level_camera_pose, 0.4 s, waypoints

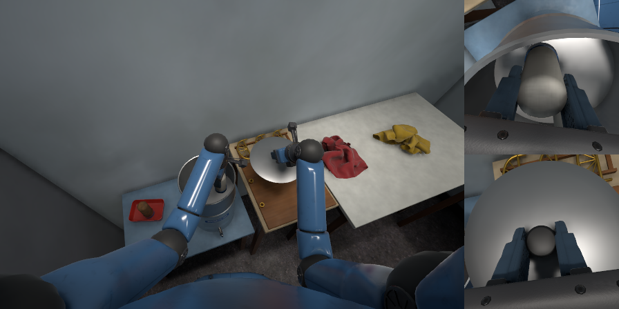R 181 685 476, -18 82 54, 95 0 31, 33. L -49 758 405, 0 100 0, -29 0 -96, 46. Base. Camera 1070, 0 82 57, 100 0 0
R545671369482582554595500531033 L488689351500600500471500404046 B500500500

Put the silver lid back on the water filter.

R545671369482582554595500531022 L488689351500600500407500463037
